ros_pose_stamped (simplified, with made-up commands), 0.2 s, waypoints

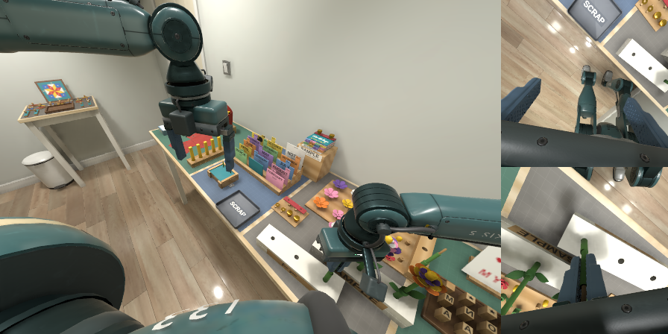R 330 -100 132, 0 0 -100, -34 94 0, 7. L 353 222 341, 0 0 -100, 0 -100 0, 110. Base. Camera 110 29 549, 74 27 -62, 34 -94 0
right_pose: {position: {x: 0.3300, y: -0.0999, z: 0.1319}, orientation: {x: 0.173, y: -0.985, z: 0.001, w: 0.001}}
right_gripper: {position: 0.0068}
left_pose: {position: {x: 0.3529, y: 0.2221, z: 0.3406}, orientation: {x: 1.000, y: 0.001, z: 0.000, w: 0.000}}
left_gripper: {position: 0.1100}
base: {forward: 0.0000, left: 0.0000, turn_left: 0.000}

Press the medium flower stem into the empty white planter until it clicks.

right_pose: {position: {x: 0.3301, y: -0.1005, z: 0.1180}, orientation: {x: 0.175, y: -0.984, z: 0.000, w: 0.000}}
right_gripper: {position: 0.0002}
left_pose: {position: {x: 0.3529, y: 0.2221, z: 0.3403}, orientation: {x: 1.000, y: 0.001, z: 0.000, w: 0.000}}
base: {forward: -0.0001, left: 0.0001, turn_left: -0.001}
